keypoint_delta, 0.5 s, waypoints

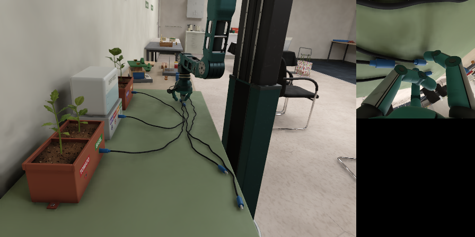R 38 422 1327, -6 87 50, -10 -50 86, 40, tips 0 30 106, 24 14 153, -24 14 153. Base. Camera 434, 2 37 93, 100 -5 0

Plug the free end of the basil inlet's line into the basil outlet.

R500500500498490518501510484t500500499i487492500m514493500 B500500500
